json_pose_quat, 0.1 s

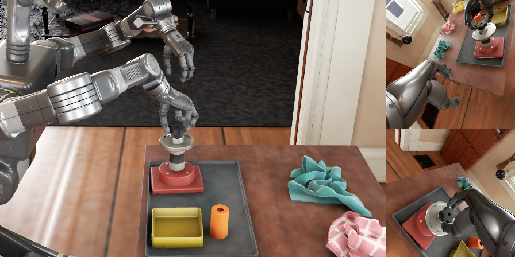R 498 -47 192, 0 0 -100, 90 44 0, 42, tips 17 19 124, 24 75 125, 6 75 125, -9 40 59, -22 40 53. L 478 233 240, 0 0 -100, -77 64 0, 56, tips 15 -11 124, 24 -82 126, 7 -82 125, -10 -40 66, -21 -39 59. Base. Camera 591 -1506 945, -3 89 -46, 100 4 2
{"right": {"position": [0.498, -0.047, 0.192], "rotation": [0.002, -0.531, -0.847, 0.001], "gripper": 0.042, "thumb": [0.017, 0.019, 0.124], "index": [0.024, 0.075, 0.125], "middle": [0.006, 0.075, 0.125], "ring": [-0.009, 0.040, 0.059], "little": [-0.022, 0.040, 0.053]}, "left": {"position": [0.478, 0.233, 0.240], "rotation": [0.003, 0.422, -0.907, 0.001], "gripper": 0.056, "thumb": [0.015, -0.011, 0.124], "index": [0.024, -0.082, 0.126], "middle": [0.007, -0.082, 0.125], "ring": [-0.010, -0.040, 0.066], "little": [-0.021, -0.039, 0.059]}, "base": [0.000, 0.000, 0.000]}

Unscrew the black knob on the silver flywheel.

{"right": {"position": [0.499, -0.047, 0.192], "rotation": [0.002, -0.724, -0.690, 0.001], "gripper": 0.047, "thumb": [0.017, 0.015, 0.124], "index": [0.024, 0.077, 0.125], "middle": [0.006, 0.078, 0.125], "ring": [-0.009, 0.040, 0.061], "little": [-0.021, 0.038, 0.056]}, "left": {"position": [0.479, 0.233, 0.240], "thumb": [0.015, -0.012, 0.124], "index": [0.024, -0.083, 0.126], "ring": [-0.010, -0.041, 0.066]}}
